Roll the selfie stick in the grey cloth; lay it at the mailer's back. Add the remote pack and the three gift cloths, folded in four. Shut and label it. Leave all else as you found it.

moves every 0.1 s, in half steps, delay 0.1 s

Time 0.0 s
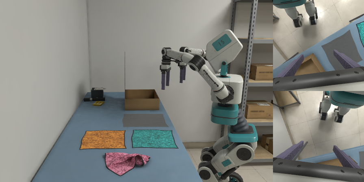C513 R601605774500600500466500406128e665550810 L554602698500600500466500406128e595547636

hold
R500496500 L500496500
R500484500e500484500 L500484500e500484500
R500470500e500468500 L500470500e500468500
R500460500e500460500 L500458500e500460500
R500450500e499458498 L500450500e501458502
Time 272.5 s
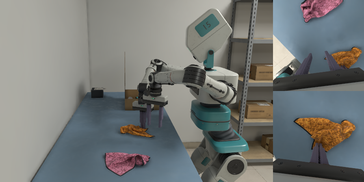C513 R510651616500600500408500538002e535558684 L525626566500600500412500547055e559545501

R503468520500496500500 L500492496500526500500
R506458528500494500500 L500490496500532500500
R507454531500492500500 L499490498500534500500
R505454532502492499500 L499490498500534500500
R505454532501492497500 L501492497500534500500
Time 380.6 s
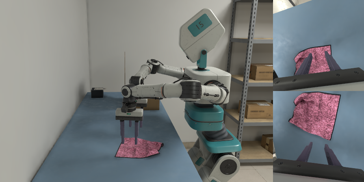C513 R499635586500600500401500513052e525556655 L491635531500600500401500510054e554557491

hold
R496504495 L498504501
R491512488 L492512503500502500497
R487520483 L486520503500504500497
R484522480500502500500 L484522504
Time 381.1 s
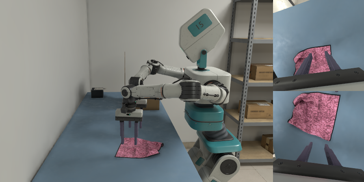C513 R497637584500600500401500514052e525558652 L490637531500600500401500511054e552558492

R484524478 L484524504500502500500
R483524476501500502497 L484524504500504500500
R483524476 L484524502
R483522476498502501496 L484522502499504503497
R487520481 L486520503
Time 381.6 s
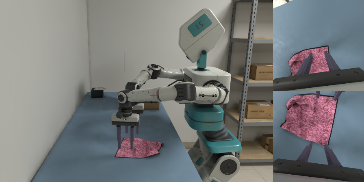C513 R493643578500600500401500514052e527565643 L485643532500600500401500514048e548561495

R489514487 L491514503500502500500
hold
hold
R500500500
hold
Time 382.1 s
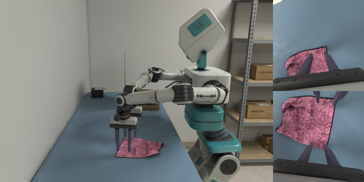C513 R491646575500600500401500515048e527567640 L484646533500600500401500515048e547562496

hold
hold
R500514500 L500514500
R499526498 L502528499
R499528498e498524494 L502530499
R500520500e497522499 L500522500
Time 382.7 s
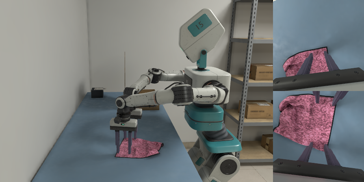C513 R491650575500600499401500515048e527570640 L484650533500600500401500515048e546563496

R501518502e498516501 L500514500
R500510500e500508500 L500508500e498498501
Re498504501
hold
L500504500
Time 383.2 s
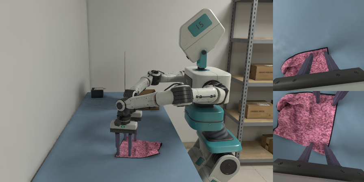C513 R491652575500600500401500515048e527572640 L484652533500600500401500515048e546564496

hold
hold
R500504500500500500492 L500504500500500500492
hold
hold
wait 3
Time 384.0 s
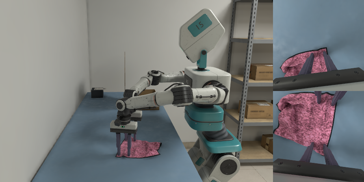C513 R491652575500600499401501515040e527572640 L484652533499600500401500515040e546564496

R498504501501500502492 L500504500500500500492
hold
hold
hold
R496504501500500500492 L500504500502500499492
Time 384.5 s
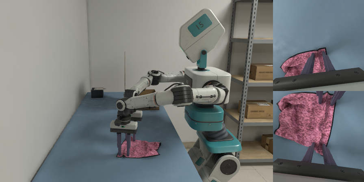C513 R491652575500600500401500515032e527572640 L484652533499600500401499515032e546564496

hold
L500504500499500498503
R497504499501500502503
R497504499501500502493 L500504500500500500494
hold
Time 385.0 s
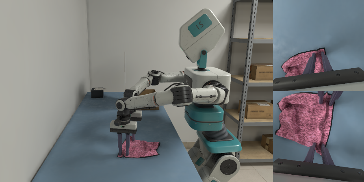C513 R491652575500600500401500515024e527572640 L484652533500600500401500515027e546564496

hold
R500504500500500500492
hold
hold
R498504501500500500493 L500504500500500500492
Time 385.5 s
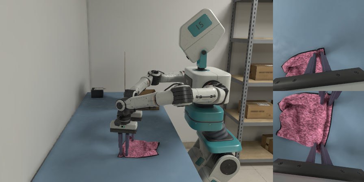C513 R491652575500600500401500515019e527572640 L484652533500600500401500515018e546564496

hold
hold
hold
R500504500500500500496 L500504500501500497496
hold
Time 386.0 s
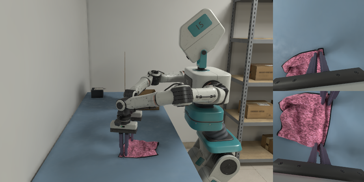C513 R491652575500600500401500515004e527572640 L484652533500600500401500515004e546564496

R498504501500500500503 L499504498500500500504
hold
R500504500502500499497 L499504498500500500497
hold
R500504500500500500500 L500504500500500500497
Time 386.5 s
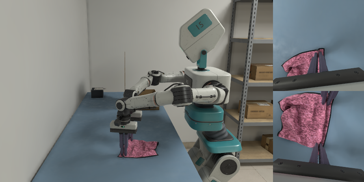C513 R491652575500600500401500515002e527572639 L484652533500600500401500515006e546564496

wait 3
L499502498500500500497
R500502500
R500498500 L499498498
R500496500 L500494500
R500494500 L500494500
hold
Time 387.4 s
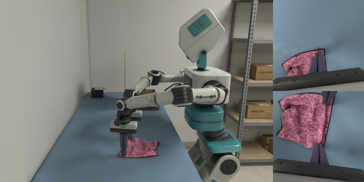C513 R491651575500600500401500515002e527572640 L484651533500600500401500515002e546564496

hold
hold
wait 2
R503492501 L503490501
R505482502 L504480500
R508468504 L510470503
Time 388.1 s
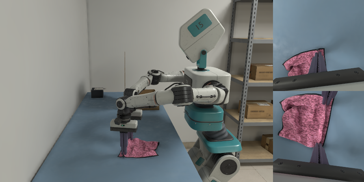C513 R491649575500600500401500515002e527570641 L484649533500600500401500515002e547563495

R512460504500502500500 L512462504
R515456507 L515456505
R516456509 L515454507
R515454512 L519454510499502498500
R517452513 L519452510
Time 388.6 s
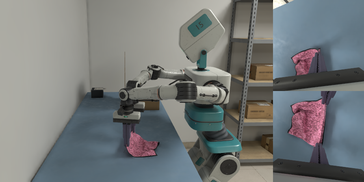C513 R495637577500600500401500516002e526562646 L488637535500600500401500516002e550558493

R520450514 L520450514
R523448517 L523448517
R525446523 L525446521e511472500
R527446526 L527446526e510470503
R527446528 L528446530
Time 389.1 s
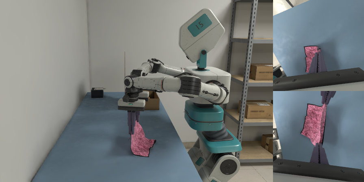C513 R502622583499600500401500516002e526552654 L495622540500600500401500516002e554551493

R528448530 L528448530500498500500
R529450532502498499500 L529452532
R530454534 L531454533
R528458536 L532456535
R530458540 L532458540501498497500
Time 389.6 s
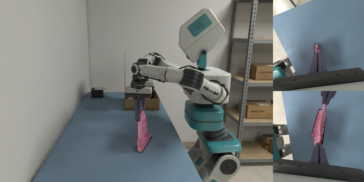C513 R510609592499600500401499515002e528544665 L503608549499600500401499515002e555545494

R530458542499498498500 L533460543
R532462546 L534462545
R532468548 L534466547
R532474548502498499500 L532472548e498472522
R530480547 L530482547500498500500
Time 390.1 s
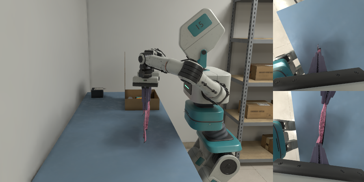C513 R519599605499600500401499514002e531538679 L513598562500600500401500514002e555538500

R527486545 L529488545
R525492544e517490545 L527492545
R524494542 L524494542
R521496535 L519496534
R513498525 L513498525
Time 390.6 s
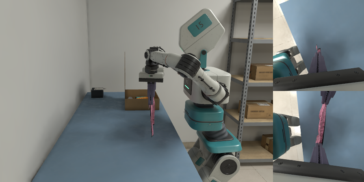C513 R526596616500600500401500514002e535536691 L520596573499600500401500513002e553533506

L507500512
R501500504
hold
hold
hold
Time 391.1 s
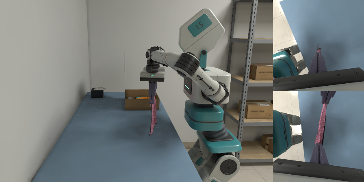C513 R527596618500600500401500514002e536537692 L521596575500600500401500513002e552533507

hold
hold
hold
hold
hold
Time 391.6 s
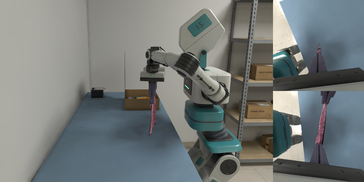C513 R526596618500600500401500514002e536537692 L521596575500600500401500513002e552533507

hold
hold
hold
hold
hold
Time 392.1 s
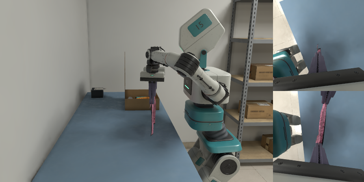C513 R526596618500600500401500513002e536537692 L521596575500600500401500513002e552533507

hold
hold
hold
hold
hold
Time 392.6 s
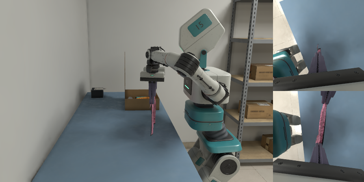C513 R526596618500600500401500513002e536537692 L521596575500600500401500513002e552533507

R504506499 L503506501
R506514500 L506514500
R504522500 L506522500
R502526499 L502526499
R495530498 L493528498
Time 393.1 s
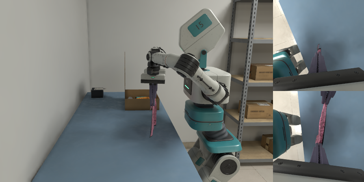C513 R527600618500600500401500514002e535538692 L522601575500600500401500513002e552534506

R485530495 L485530495
R476528492 L478528491
R471524490 L471524490
R464520490498498501500 L466520489500498500500
R457518488 L461518487
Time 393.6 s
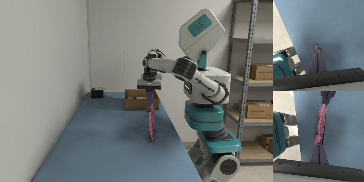C513 R521608616500600500401500513002e532543690 L515608573500600500401500513002e549538506

R455518487500498500500 L457518488
R455520487 L457518486501498502500
R455522489501498502500 L459522487e489508506
R457524488 L461524487
R457526488 L461528487498498501500
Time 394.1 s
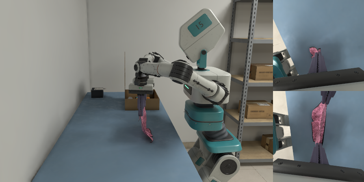C513 R508614612500600500401500511002e528547684 L503613569500600500401500512002e546542507

R458530485 L458530485
R459532487 L458532485
R461532487498498501500 L461532487
R461532487 L464532488501498502500
R462534489501498502500 L464534488
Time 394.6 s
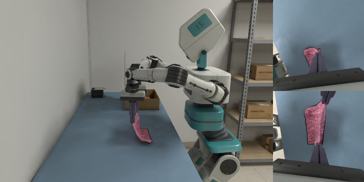C513 R497622608501600500401501510002e525554678 L492622565500600500401500510002e541547509

R462536489 L465536487500498500500
R463538486 L465538487
R464540488 L466540489
R464542490500498500500 L468542488
R468540488 L468540488
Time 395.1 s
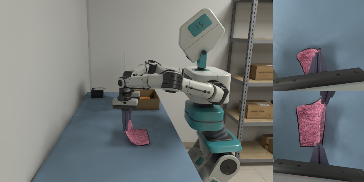C513 R486633605500600500400500509002e523561670 L483633562500600500400500509002e537554512

R469540490 L469538490500498500500
R471538491499498503500 L473536491
R474534493 L476536492
R478532493 L478534493
R480530492 L478530493
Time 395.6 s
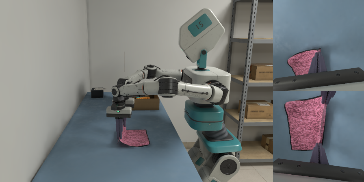C513 R479644603500600500400500508002e522568664 L475644560501600500400501509002e533560515

R481528494 L481528494
R483528495 L483526495
R488522496 L488522496
R490514497 L490514497
L496508500
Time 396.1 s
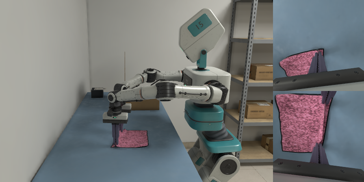C513 R475650602500600500400500508002e522572660 L471650558500600500400500509002e531564517

R500502500 L500502500
hold
hold
R500504500 L500504500
R500508500 L500508500
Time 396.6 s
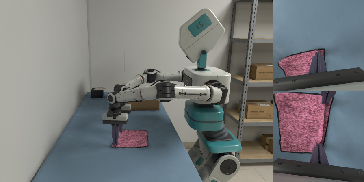C513 R475651602500600500400500508002e522573660 L471651558500600500400500509002e531565517

R500510500 L500510500
R500508500500500500510 L500506500500500500510
L500504500
hold
hold
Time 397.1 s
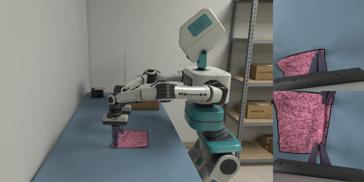C513 R475652601499600500400500508012e522573659 L471652558500600500400500509004e531565518

hold
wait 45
R498502501500500500510 L498502501500500500510
R494502500 L494502500
R489502500500500500520 L489502500500500500520
R487502500 L487502500
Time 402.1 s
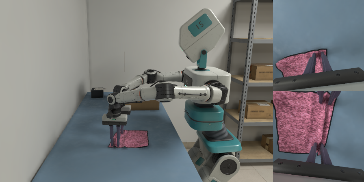C513 R473652602499600500400499508032e522574658 L470652558500600500400500509032e531566518

R488502502500500500510 L488502502500500500510
R488502502 L488502502
R487502500500500500506 L487502500500500500506
R487502500 L489502500
R489502500 L489502500
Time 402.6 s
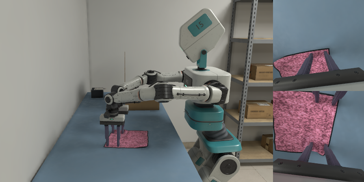C513 R470652602500600500400500508048e522575655 L467652559500600500400500509048e529567521

R491502499 L490502502
R492500501 L492500501
R494492500 L496492500
R497482499 L498482501
R500484500 L500484500
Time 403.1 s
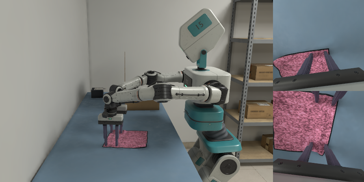C513 R469650602500600500400500508048e523574654 L465650559500600500400500509048e529567523

hold
hold
hold
R506490500 L504490499500498500500
R513482501 L512482498500498500503
R520476503500498500500 L523476498500498500500
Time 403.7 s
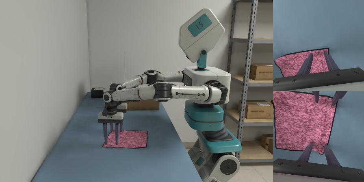C513 R470648602500600500400500508048e522572656 L466648559500600500400500508048e530565521

R529474502500496500503 L531476497500498500500
R533484503500496500500 L538484499500496500500e517474472
R536494506499494498505e498480530 L544494499500494500500
R542502510501492497500e500484534 L553500500500492500500
R545504513502492499500 L558504500501492497503
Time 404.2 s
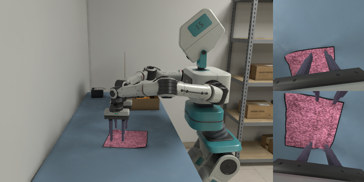C513 R478644603500600500400500504053e522567665 L476644558499600500400499504051e535559512

R540504509 L549504501501494497500
R529504509499496498500 L539506501
R515504505 L521504499500498500500
hold
R500500500 L500500500
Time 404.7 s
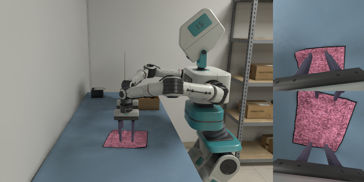C513 R486645605500600500400500499053e522566671 L486645558499600500400499499054e538557507

hold
R500502500
R502506499500502500500 L498506501500502500500
R503514497500504500500 L496514500500504500500
R505520496500506500500 L493520498500506500500
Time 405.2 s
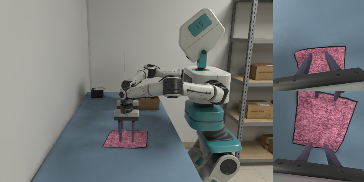C513 R487646605500600500400500501053e522567671 L486646558500600500400500501054e538558508

R505524496500508500500 L493524498500508500500
R505520496500506500500 L496522500500506500500
R504516499500504500500 L496516500500504500500
R500514500 L497512499
R498512501 L500510500500502500500
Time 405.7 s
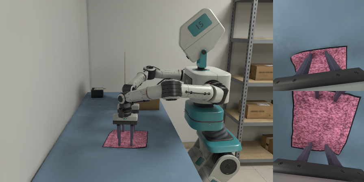C513 R487652605500600500400500506053e521569670 L485651558500600500400500506054e537561509

R500506500 L500506500
R500504500 L500504500
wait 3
R500504500500502500492 L500504500500500500492
hold
hold
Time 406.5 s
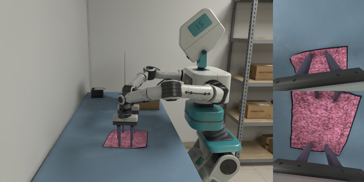C513 R487652605500600500400500507053e521570670 L485652558500600500400500506054e537561509

hold
hold
hold
R500504500500498500492 L500504500500500500492
hold
